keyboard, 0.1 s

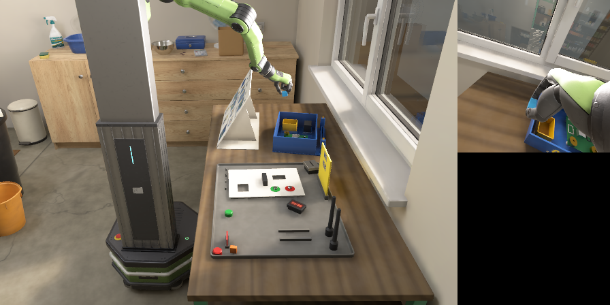R 262 647 1739, 18 94 29, 98 -14 -17, 11, tips 15 28 124, 15 64 125, 6 44 63, -10 43 55. Base. Camera 825, -1 49 87, 100 2 0

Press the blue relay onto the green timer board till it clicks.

> f1 x11 B 0 0 -2.5
